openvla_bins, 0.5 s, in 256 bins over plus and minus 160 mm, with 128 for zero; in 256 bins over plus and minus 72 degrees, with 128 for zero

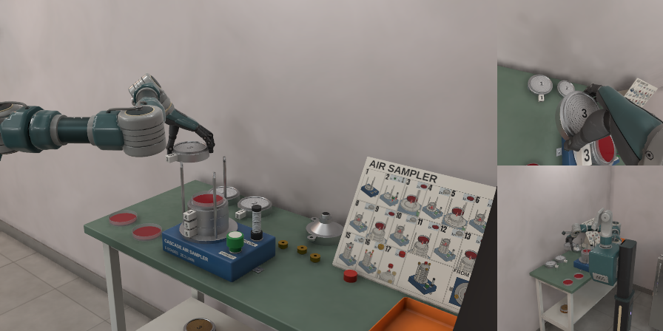R -180 -41 1645, 2 93 36, 94 -14 30, 96, tips 15 -2 125, 21 117 116, 3 117 119, -13 113 118, -28 111 97. Base. Camera 772, -1 -94 -35

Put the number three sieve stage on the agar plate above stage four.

156 122 43 129 125 126 235 128 128 128 128 128 128 128 128 128 129 130 128 128 128 128 128 128 128
